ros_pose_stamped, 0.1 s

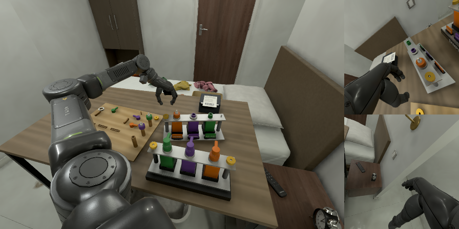R 363 -334 1191, 0 0 -100, 100 0 0, 96, tips 15 -12 123, 21 106 124, 4 106 125, -13 107 122, -28 104 102. L 388 592 990, 0 -1 -100, -86 50 -1, 38, tips 15 -21 124, 24 -73 125, 7 -73 125, -9 -40 66, -21 -39 60. Base. Head 54 37. Camera 61 72 1396, 44 64 -62, 81 -59 -3
right_pose: {position: {x: 0.3631, y: -0.3335, z: 1.1914}, orientation: {x: -0.707, y: -0.707, z: 0.000, w: 0.001}}
right_gripper: {position: 0.0960}
right_thumb: {thumb_x: 0.0150, thumb_y: -0.0121, thumb_z: 0.1231}
right_index: {index_x: 0.0211, index_y: 0.1057, index_z: 0.1242}
right_middle: {middle_x: 0.0040, middle_y: 0.1063, middle_z: 0.1253}
right_ring: {ring_x: -0.0125, ring_y: 0.1067, ring_z: 0.1216}
right_little: {little_x: -0.0281, little_y: 0.1044, little_z: 0.1022}
left_pose: {position: {x: 0.3880, y: 0.5920, z: 0.9899}, orientation: {x: -0.498, y: 0.867, z: -0.003, w: 0.000}}
left_gripper: {position: 0.0375}
left_thumb: {thumb_x: 0.0155, thumb_y: -0.0208, thumb_z: 0.1238}
left_index: {index_x: 0.0236, index_y: -0.0735, index_z: 0.1253}
left_middle: {middle_x: 0.0066, middle_y: -0.0732, middle_z: 0.1251}
left_ring: {ring_x: -0.0095, ring_y: -0.0403, ring_z: 0.0658}
left_little: {little_x: -0.0214, little_y: -0.0387, little_z: 0.0597}
base: {forward: 0.0000, left: 0.0000, turn_left: 0.000}
head: {pan: 0.942, tilt: 0.647}

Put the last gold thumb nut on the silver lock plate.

right_pose: {position: {x: 0.3628, y: -0.3334, z: 1.1915}, orientation: {x: -0.707, y: -0.707, z: 0.000, w: 0.001}}
right_thumb: {thumb_x: 0.0149, thumb_y: -0.0120, thumb_z: 0.1231}
left_pose: {position: {x: 0.3611, y: 0.6291, z: 0.9611}, orientation: {x: -0.550, y: 0.835, z: 0.000, w: -0.001}}
left_gripper: {position: 0.0374}
left_thumb: {thumb_x: 0.0159, thumb_y: -0.0207, thumb_z: 0.1240}
left_index: {index_x: 0.0236, index_y: -0.0736, index_z: 0.1253}
left_middle: {middle_x: 0.0057, middle_y: -0.0738, middle_z: 0.1251}
left_little: {little_x: -0.0210, little_y: -0.0388, little_z: 0.0591}
